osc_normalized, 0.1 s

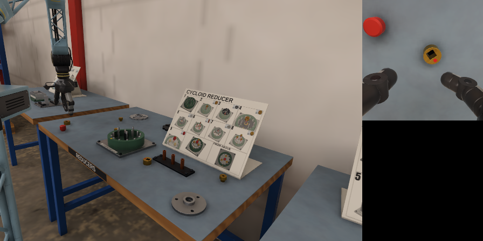R 687 -17 95, 5 -2 -100, 79 61 3, 58, tips 0 -46 176, 30 124 158, 0 35 178, -30 124 158. Camera -582 -553 432, 95 -8 -29, -7 -100 5

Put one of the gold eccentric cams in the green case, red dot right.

[0.018, 0.031, -0.025, 0.007, 0.026, 0.042, 0.38, 0.000, -0.009, -0.003, 0.000, 0.000, 0.000, 0.000, -0.018, -0.003, 0.000, 0.000, 0.000]
